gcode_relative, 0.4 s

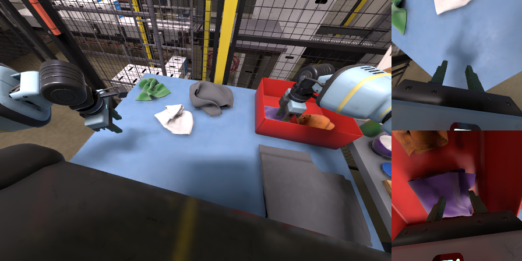R 656 -257 49, 0 0 -100, -100 -1 0, 56. L 401 366 127, 23 7 -97, -85 -47 -24, 44. Base. Head 14 54. Camera 185 18 499, 56 14 -81, 25 -97 0

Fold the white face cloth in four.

T1 G91 G1 X-2.9 Y0.9 Z30.6 A0.0 B0.0 C0.0 S56.4
T2 G91 G1 X0.0 Y0.0 Z0.0 A0.0 B0.0 C0.0 S44.1
